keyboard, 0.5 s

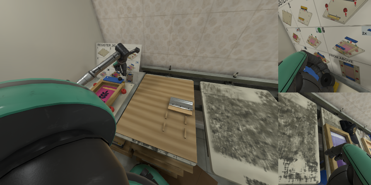R 536 335 -70, 5 100 1, 72 -4 69, 96, tips 15 -12 123, 21 106 124, 4 106 125, -13 107 122, -28 104 102. L -143 373 600, 1 100 0, 54 -1 -84, 22, tips 16 -28 124, 24 -66 126, 5 -64 125, -10 -42 56, -22 -42 51. Base. Head 45 38. Camera 1287, -5 69 72, 100 8 0

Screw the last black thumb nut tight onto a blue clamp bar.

L> a125 f4 w35 q22 x15 thumb -2 0 0 index 0 1 -1
